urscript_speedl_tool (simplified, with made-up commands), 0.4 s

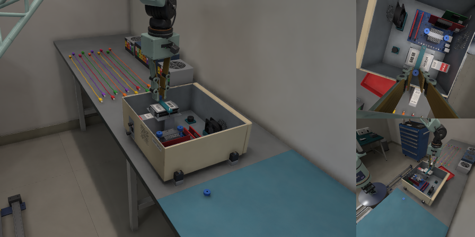R -50 547 1087, 0 100 0, -77 0 -64, 21. Base. Camera 1512, 2 52 85, 100 -5 0

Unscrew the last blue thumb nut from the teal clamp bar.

speedl(in_tool([0.000, 0.000, 0.000, -0.01, 0.00, -1.51]), a=5)
rq_move(236)
set_base([0.000, 0.000, 0.000])
